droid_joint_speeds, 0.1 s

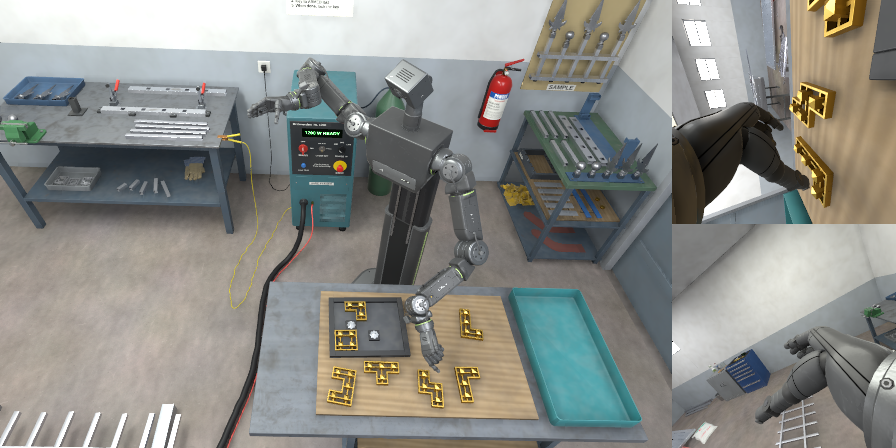R joints 36 113 -1 139 -130 68 -26, 441 -359 672, 94 24 -24, 28 -95 13, 81, tips 13 -10 103, 18 89 104, 3 90 105, -11 90 102, -24 88 86. L joints 19 37 -29 78 -17 -74 30, 511 476 89, -23 70 -67, -95 -31 -1, 49, tips 12 3 105, 12 -81 105, 5 -37 62, -8 -34 55, -18 -32 50. Torso joints 916. Base. Camera 1307 575 1446, -57 -40 -71, -61 79 4

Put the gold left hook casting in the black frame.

[0.01, 0.00, 0.00, 0.00, 0.00, 0.00, 0.00, 0.00, 0.000, 0.000, 0.000, 0.000, 0.000, 0.000, 0.000, 0.000, 0.000, 0.000, 0.000, 0.000, 0.000, 0.000, 0.000, 0.24, 0.06, 0.04, -0.63, 0.13, 0.02, 0.25, 0.40, 0.000, 0.000, 0.000, 0.000, 0.000, 0.000, 0.000, 0.000, 0.000, 0.000, 0.000, 0.000, 0.000, 0.000, 0.000, 0.000, 0.000, 0.000, 0.00]
